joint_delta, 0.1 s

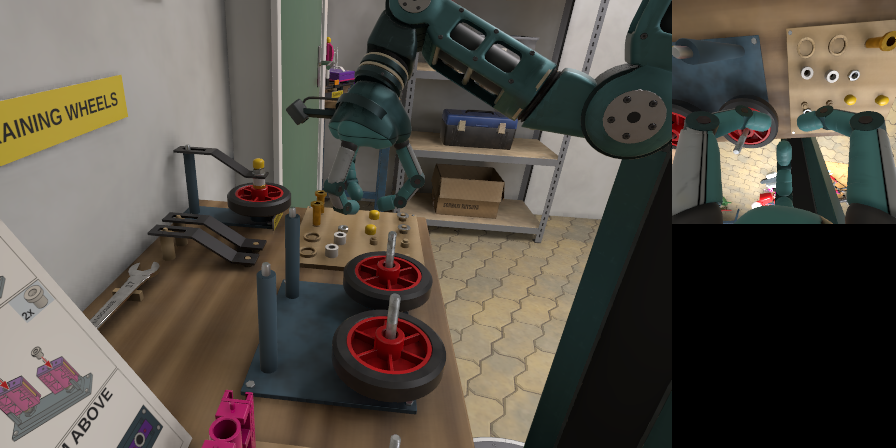R joints 56 2 113 40 -101 116, 315 -221 100, 0 0 -100, -93 -36 0, 34, tips 0 -25 137, 22 13 136, -22 13 137. Torso joints 815. Base. Camera 615 217 329, -46 -78 -43, -87 49 4

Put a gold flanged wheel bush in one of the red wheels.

R559565395510495432499t500500500i500500500m500500500 B500500500
